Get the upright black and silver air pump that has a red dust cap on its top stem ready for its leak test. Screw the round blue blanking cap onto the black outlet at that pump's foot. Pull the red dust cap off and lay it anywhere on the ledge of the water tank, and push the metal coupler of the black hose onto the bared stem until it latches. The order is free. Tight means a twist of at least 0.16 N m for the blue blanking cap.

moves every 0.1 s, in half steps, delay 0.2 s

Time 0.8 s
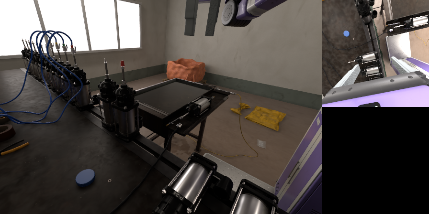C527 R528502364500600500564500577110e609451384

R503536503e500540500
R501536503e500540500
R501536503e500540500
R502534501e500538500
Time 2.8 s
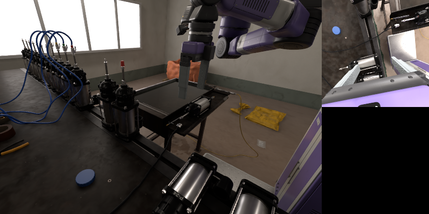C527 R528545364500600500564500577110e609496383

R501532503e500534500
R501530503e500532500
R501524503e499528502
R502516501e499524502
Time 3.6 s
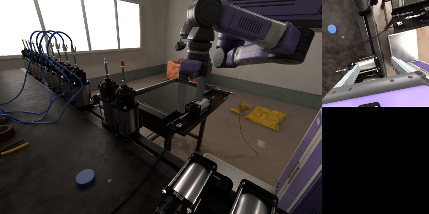C527 R528555364500600500564500577110e608506384

hold
R478498483492514512500
R451498461484528524500
R431498446476536530500e499526496
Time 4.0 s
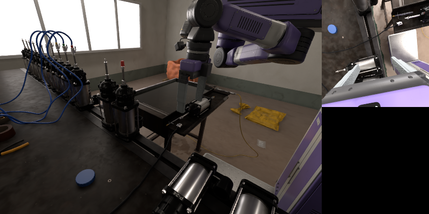C527 R527555363499600499565501576110e608506384

R414498435468542534497e497530495
R403496429459540535500e498538493
R399494430452532533496e490536493
R400498439449516528500e483532494
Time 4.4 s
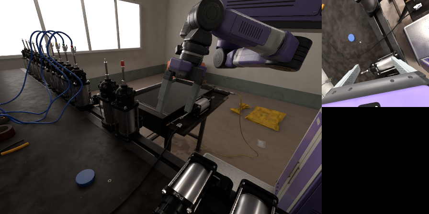C527 R511555350474595484580530552109e608512383

R404500446452502526500e477532495
R414500460457492528500e477536495
R425504472466484529500e474536496
R433508481473478531497
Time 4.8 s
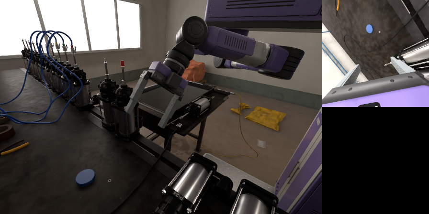C527 R489555337454578456575560529106e604519381

R439508487479472533496
R443510494484466537500
R447516502490462539500
R451522508497458541500
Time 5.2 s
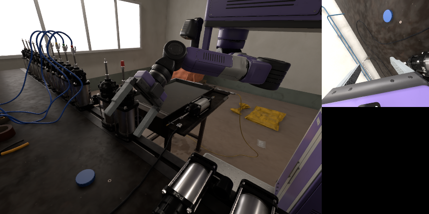C527 R475558333449557435553580528102e596528381

R456526511506454542500
R461532517514452542500
R463540524521450540497
R466550529530452537500e410542538
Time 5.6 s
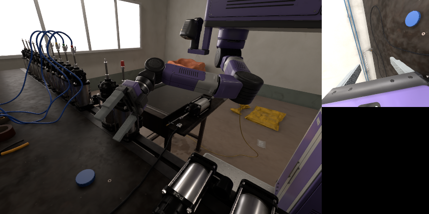C527 R464564335460544420511589543102e576546385

R467556531537456535500e418530539
R464562533543462535497e431530539
R457572535550468533500e439528539
R453580535553476532500e450528537
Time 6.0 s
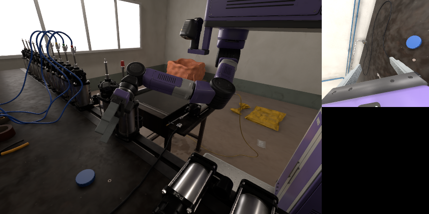C527 R457575340472554421474575560098e561553391

R447586535555480532500e461530536
R440592531554486534500e467530531
R436592528552492535497e472530529
R445576522543494531500e479522525
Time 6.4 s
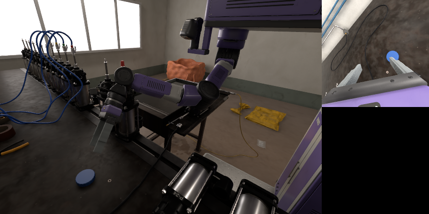C527 R445594347469576443447537577098e550559400

R457556516532496525500
R474530509518498516500
R491508503
R500496500499502502500
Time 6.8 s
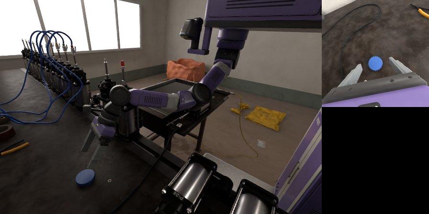C527 R434610352456582464439502579095e544564405

hold
hold
hold
hold
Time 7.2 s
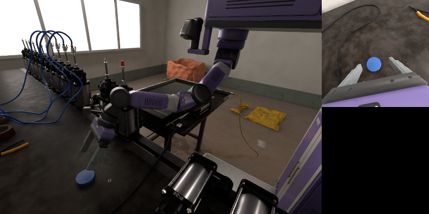C527 R434611352454582465440500580095e544564406

hold
R502494501
hold
R502494501
